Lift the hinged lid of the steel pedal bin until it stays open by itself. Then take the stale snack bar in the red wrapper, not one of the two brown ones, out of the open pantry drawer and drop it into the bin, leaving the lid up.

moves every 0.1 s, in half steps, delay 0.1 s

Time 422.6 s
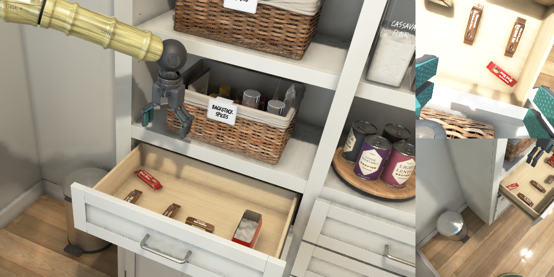C532 R484654507499600500407500538112e371563479

hold
R490504504501500498500
R473512513504500495500
R450520522506498490500
R429526531508498486500
R415532538509498484500e409486505
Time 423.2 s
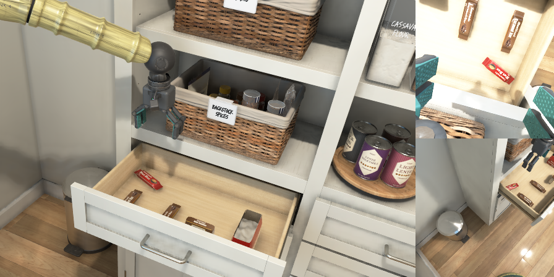C532 R474658512506600504407504537112e361561479

R411538541511496483500e404490506
R411540541511496483500e407492500
R410538540511498483500e411492495
R411538541513498484500e416494493
R412542539512498486500e437488474
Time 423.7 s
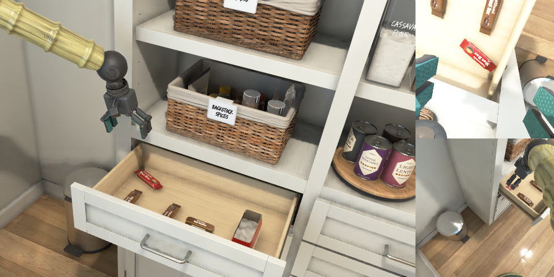C532 R450669523522596515408516536112e335559480

R414548540512496486500e457484463
R419552538512496488500e475482457
R420556541514498488500e493484460
R423560539515498489500
R426564538515496491500
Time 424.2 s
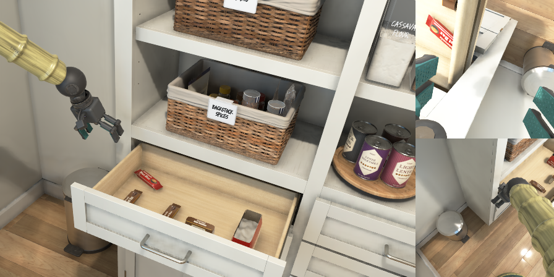C532 R428684534535590526410524536112e328555471

R428570537515496491500
R433576535514498493500
R439580533515498495500
R443584533515496495500
R448588532516496498500
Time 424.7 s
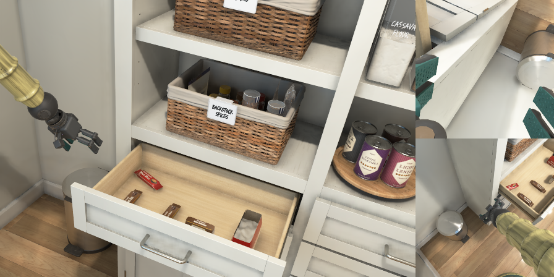C532 R410705543541583538411526537112e345555471

R452590532516498498500e668538529
R455594529515498500500e661558545
R460596529516496502500e648576561
R464598529516496502500e633590570
R468600526516496502500
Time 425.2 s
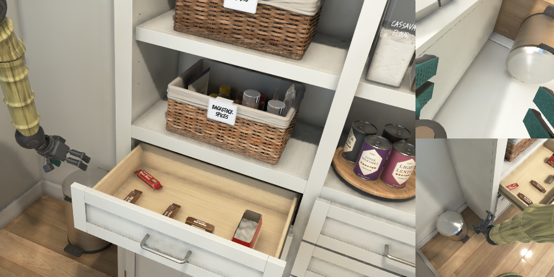C532 R398730551541576550411522539112e383571486

R468602524516496502500
R468602524516498502500
R470604526516498502500
R470604526516496502500e554628579
R471604523514496504500e544630570
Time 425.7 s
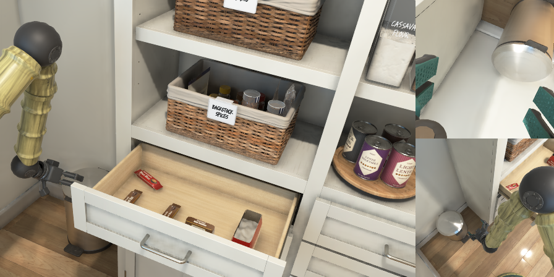C532 R389757558539569562410515540112e401603508

R471602523514496504500
R468602524516496502500
R468604524516498502500
R471604523514498502500
R471604523514496502500e499634545
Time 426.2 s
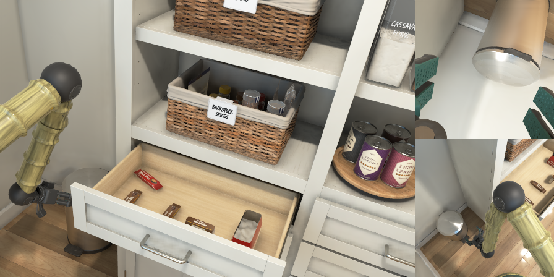C532 R380784565536560571409507540112e404637526

R469604522514496502500
R472600521514496502500
R472592521514496502500
R478576517510498502500
R487554510506498500500
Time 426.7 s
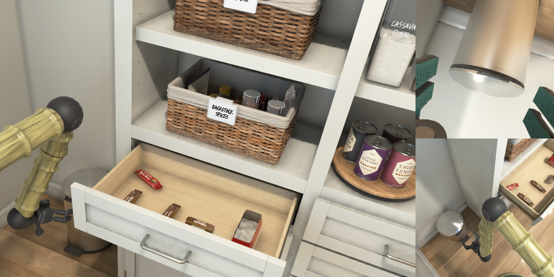C532 R372809570534551579408501539112e400669534

R493530506504498502500
R497512501
R500502500500500500500
hold
R500500500500500500460
R501510509500500500460
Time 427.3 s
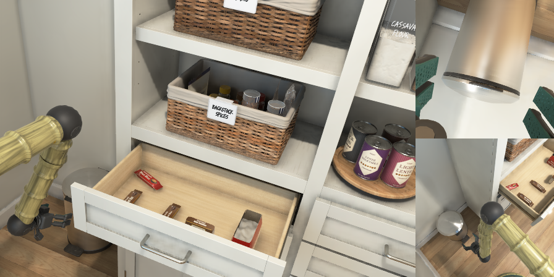C532 R371813571533550580408500538112e399673535

R502522520500500500460
R501534533500498500500
R501542539
R504542543500500500460
R504536543500500500460e496532500
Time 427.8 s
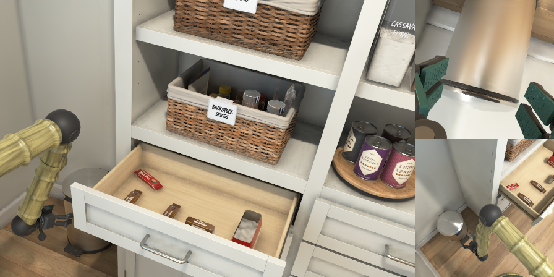C532 R372821579532550580407500537070e396681536

R507524540500498500460
R511514537500498500460
R510502532500500500471
R511490531
R508478523
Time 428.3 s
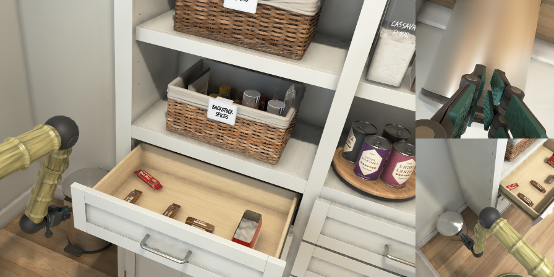C532 R375826589532549581407500537000e396683536

R504470510
R501464503
R501460503
R502448505
R504430510
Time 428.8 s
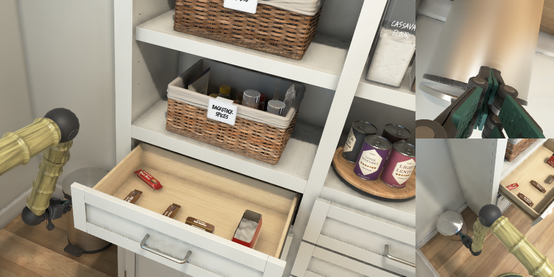C532 R376817592532550581407500537000e397673536

R506414516
R510406524e513410484
R514402534
R517402542
R518404551500500500500
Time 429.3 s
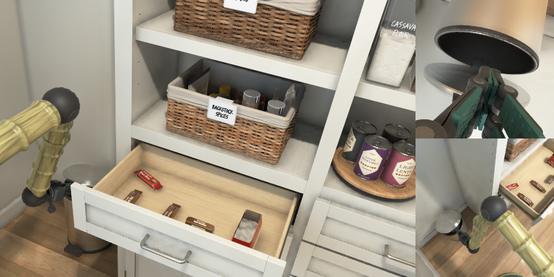C532 R378793598532550581407500537000e399649532

R522412557
R525418565
R527424570e499442482
R529430575e497454486
R532438580e491462490
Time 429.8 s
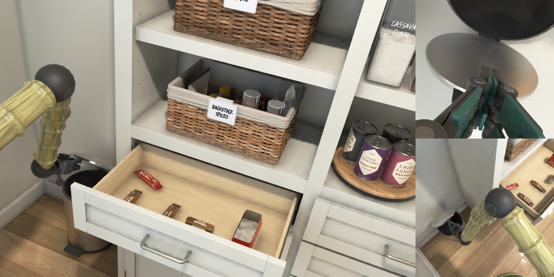C532 R385770615532550581407500537000e398631527

R533448583e489476495
R533456583e487486501
R531466578e487496505
R525476569e488506508
R520484556e490510509
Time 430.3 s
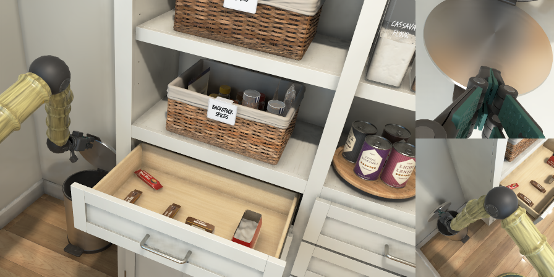C532 R394758637532550580407500537000e394629528

R515490543e492510508
R512492533
R512496529
R508498518
R501498507
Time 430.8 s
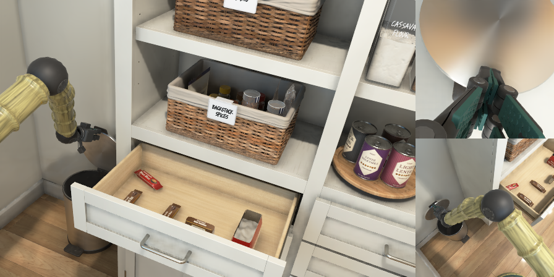C532 R398756648532550581407500537000e392631530

hold
hold
R500500496498500499510
R500492480495500502507
R498478462491500505512
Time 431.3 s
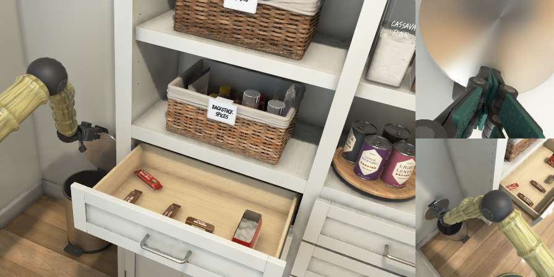C532 R398756648532551580407500537009e392629529

R499464439484500506500
R498456421479500509519
R496448410476500512500
R498448406475500513512
R498446406473500513500
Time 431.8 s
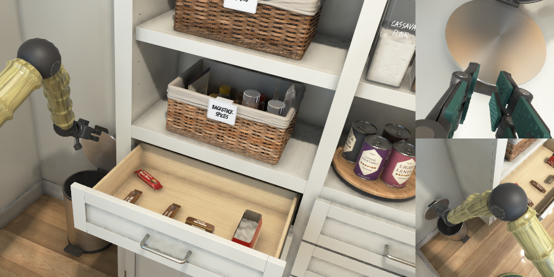C532 R397745628527566571407499537028e389605517

R499448404474500511511
R499444404475500509500
R503444404476500512512
R504444406476498510500
R509444406476498510500
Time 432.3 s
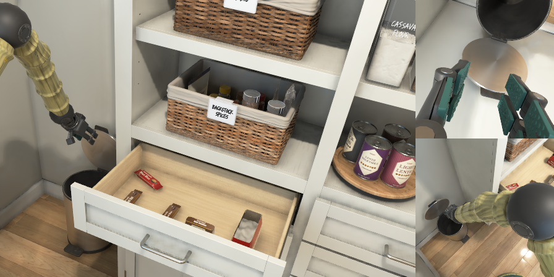C532 R397730602519582555407497536058e374581503

R511442407479496509500
R511440407480496507500
R514440408480494507500e427448450
R515440411482494508500e437452448
R517438412484494506500e451456445
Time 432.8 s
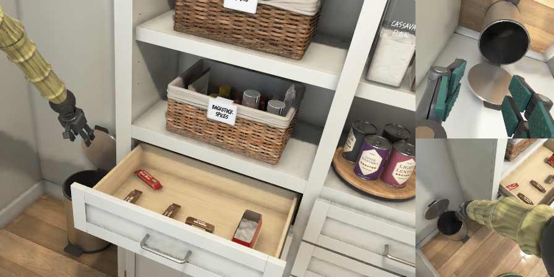C532 R400714577510591540405496532058e358565487

R520438411484492506500
R523438412484490506500
R527440414487488505500
R537444416490486504500
R545446417494484504500
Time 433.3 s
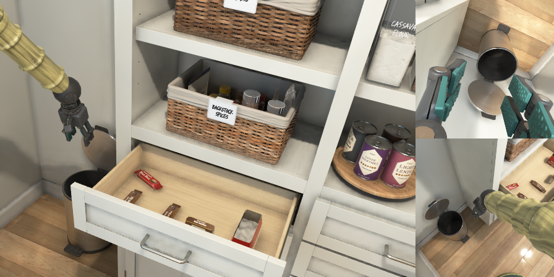C532 R406698553502595530403494524058e354555469

R556452422498480504500e545478417
R566458424502476505500e565484412
R576464432507472505500
R584470439512470503500
R588478445514470504500e609514400
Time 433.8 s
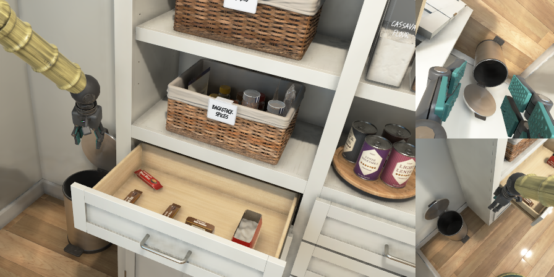C532 R423686533491594532401490502058e374551442

R586484454516470502500e589520427
R583492461518468503500e574524453
R582498465518468503500e574528463
R583504467518470503500e584536459
R582512469518470503500e589544457
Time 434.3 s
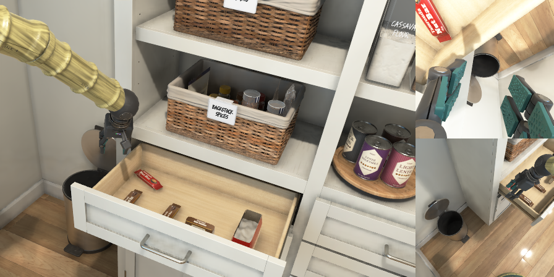C532 R447683521477587543405489471058e398559426

R581518473518470503500e579546483
R579524477518470503500e566542514
R577530482519470501500e561544536
R578534485519470501500e563550541
R573538487516472502500e574560520
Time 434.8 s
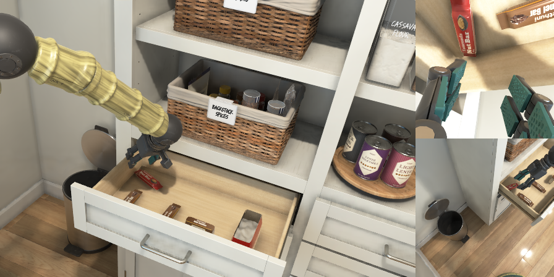C532 R469690514461578548418494443058e418572430

R565538490516474502500e580566496
R548530494513480501500e563556489
R529520497508488501500
R511506500
hold
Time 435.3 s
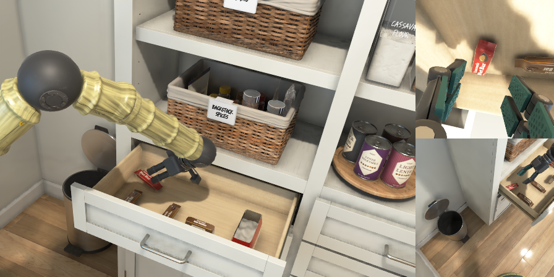C532 R483698512450571549430499428058e432585428

hold
hold
hold
hold
R505504498
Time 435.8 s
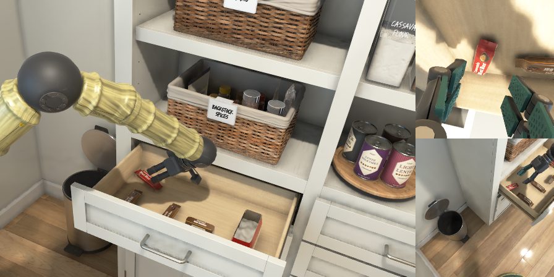C532 R482698512450572549430500429058e432585428

hold
R498498499
hold
hold
hold
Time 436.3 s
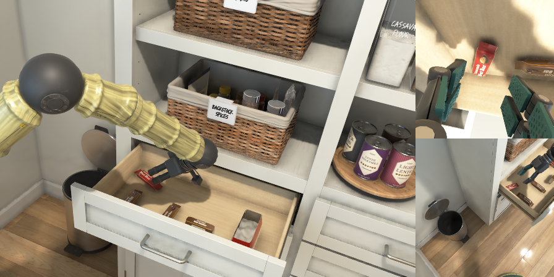C532 R483698512450572549430500429058e432585428

R489508511
R480518522502498501500
R475530533
R471536538503500503500
R467536538e511516520
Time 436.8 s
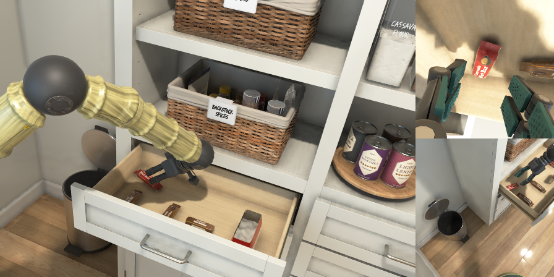C532 R479703517449571549431500428058e435588431

R468536534502500501500e508514523
R475528529502500501500e508512518
R482524518
R486518514
R486514512
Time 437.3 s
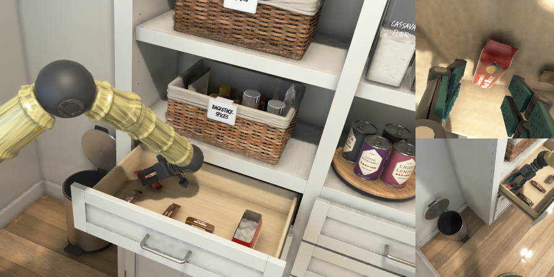C532 R473712525448569550431500428058e437591435

R491506507
hold
hold
R498498499500500500469
hold
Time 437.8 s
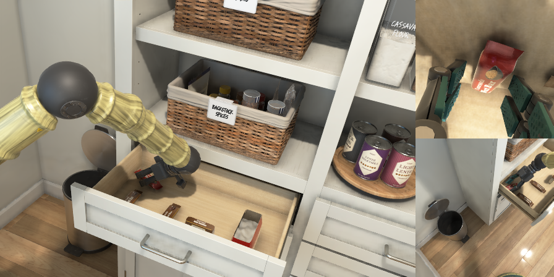C532 R471713526448569550431500428056e437591436

hold
hold
R500496500
R504480495
R508460490501500498494
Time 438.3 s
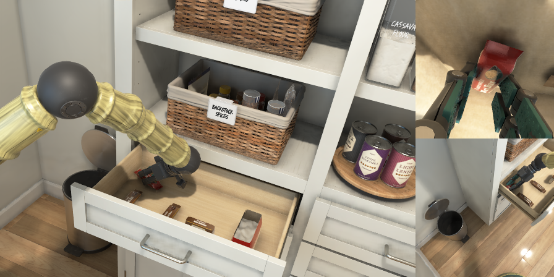C532 R472712526448569550431500428032e436591435

R511440485e478472486
R510430482e471466486
R500426485e468464482
R487426484e464460478
R466426484e454454475
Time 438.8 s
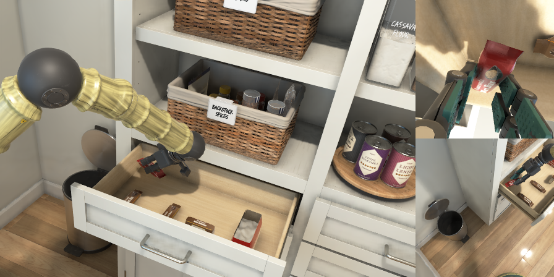C532 R473694521449569550430501428032e428581430

R452430486e447450476
R454446490e449456498
R469466496e455466520
R486486498e474482522
hold
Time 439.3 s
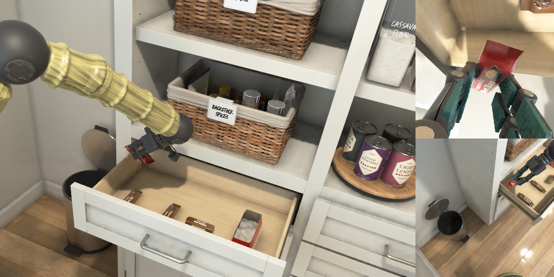C532 R463681519449570550431500428032e416571430

hold
hold
hold
hold
R497496501
R495496502
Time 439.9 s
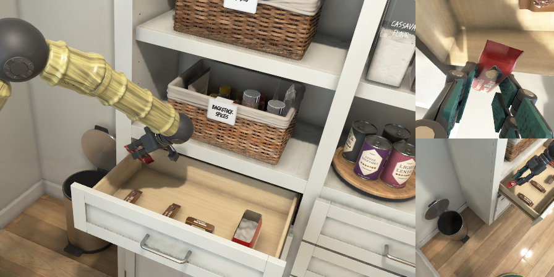C532 R463681519448569550431500428032e416571430

R495496502
hold
hold
R481500509498500499500
R458500517496500498500
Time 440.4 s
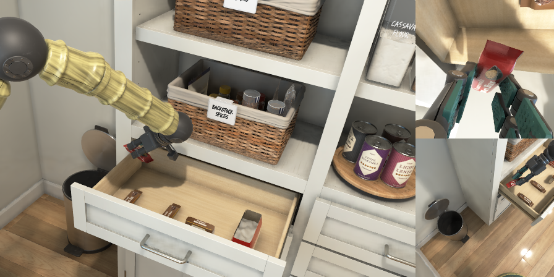C532 R462681520448570550431500428032e415570430

R432498528495500496500e460474518
R414496536496500494500e446466525
R404498543494500493500e438466529
R402498544494500493500e438468530
R400500543494500493500e435470531
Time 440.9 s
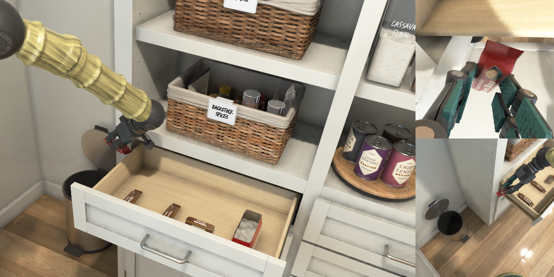C532 R439681530452575546431500428032e400562437

R400498543494500493500e435472531
R400498543493500495500e434476533
R402498544495500496500e434478533
R401502546494500493500e433482537
R404506549494500493500e431484541
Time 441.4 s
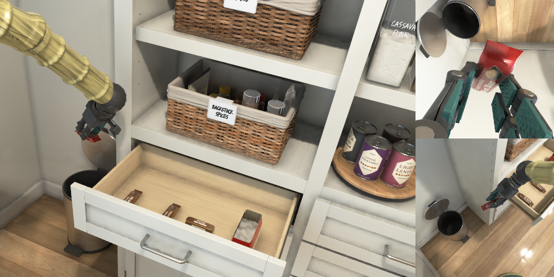C532 R412682543457580542430500428032e382555447

R407514552492500492500e433492552
R415526558492500492500e437500563
R426542563490500492500e442510578
R438554565491500490500e449518587
R454564570490500487500e456528596
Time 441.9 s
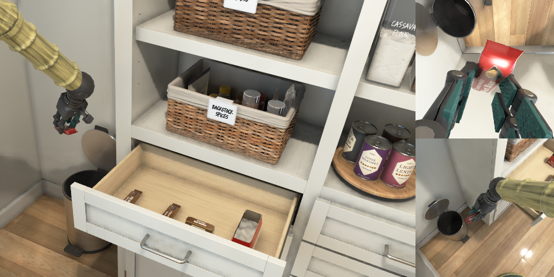C532 R390691559464587534431500428032e364556467

R469572569490500487500e464538602
R485582567489500489500e472550605
R497586566489500489500e477558603
R501586565490500487500e478562601
R504586564490502487500e475566598
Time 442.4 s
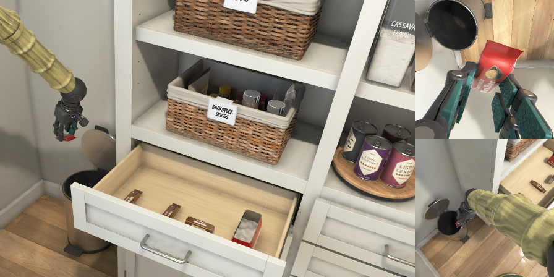C532 R385713577474593524431499428032e356570495

R506588563492502488500e473572595
R509588562492500488500e473578591
R508586564490500487500e475582585
R508586564490500487500e493582575
R508588564490500487500e507582566
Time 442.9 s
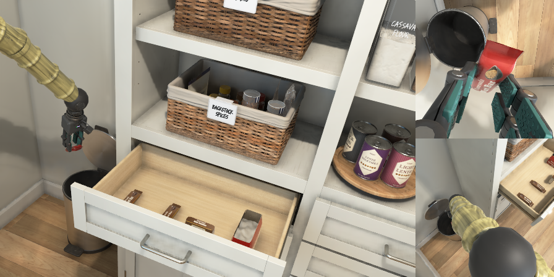C532 R387738595484598514431499428032e350591519

R509588562492500488500e511584561
R507588561492500488500e513588557
R506590559492500488500e515590554
R507592557493502491500e511594552
R506592554495502491500e513596547
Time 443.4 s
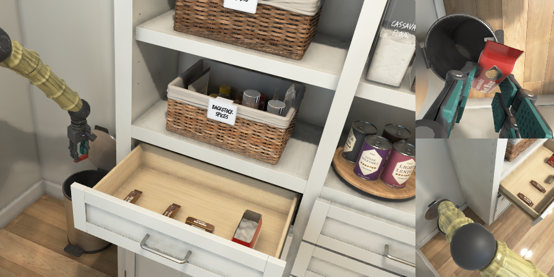C532 R388763611493600505431499428032e353616535

R503590549495500491500e516594539
R504586543497500492500e507592535
R504582538498500495500e498590532
R501580535497500497500e500590526
R502580531e518588520
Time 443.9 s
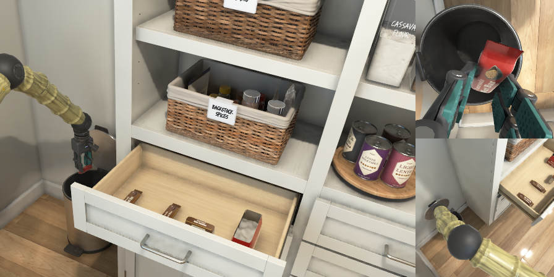C532 R387787622498600500431499428032e354642545

R501582529502500496500e522584516
R500582526502500496500e512586514
R499576523e504586512
R501560518
R502540512
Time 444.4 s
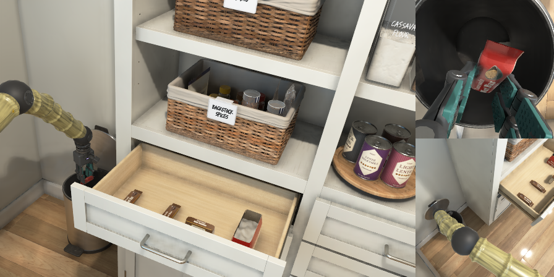C532 R386808629500600500431500428032e357665548

R502518505
R503504503
hold
hold
hold
hold
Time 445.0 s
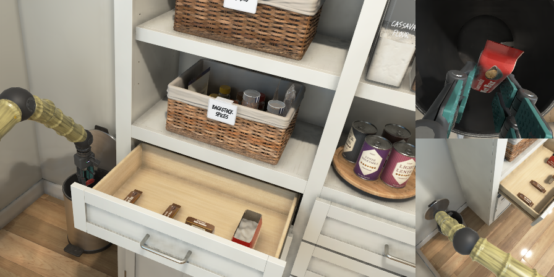C532 R387810630500600500430500428032e357668548

R501500498
R503500499
R503498499
hold
hold
hold
R498500499500500500533
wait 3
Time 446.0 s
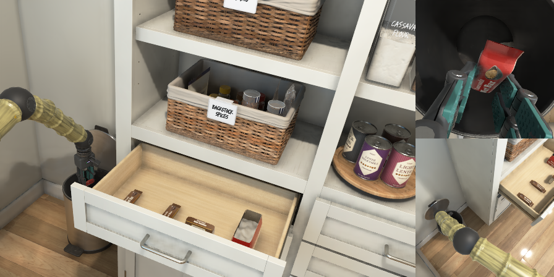C532 R387810630500600500430500428032e358668548

hold
hold
hold
hold
R503492497500500500506
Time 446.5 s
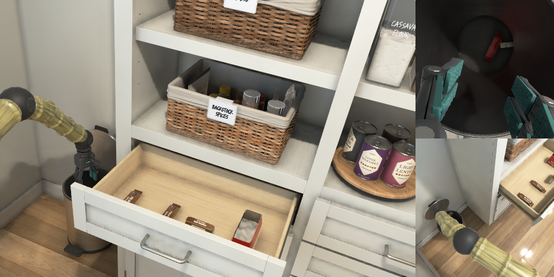C532 R387810630500600500430500428066e358668548

R507478494
R512456488500500500515
R514436482
R518422477500500500515
R522416474
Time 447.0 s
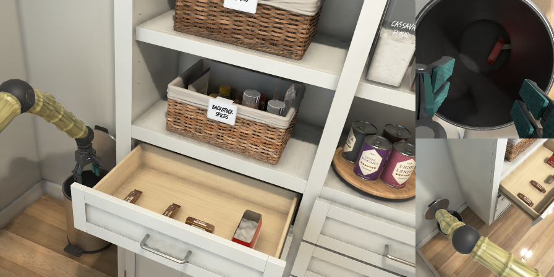C532 R389799626500600501431501428087e359653547

R522416474497500501514e502422484
R518424477
R513440484500500500506
R511458489
R505476493
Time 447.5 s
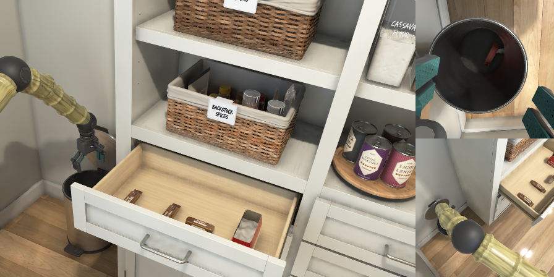C532 R394780621500600501431501428112e360636542

hold
R501500498
hold
hold
hold
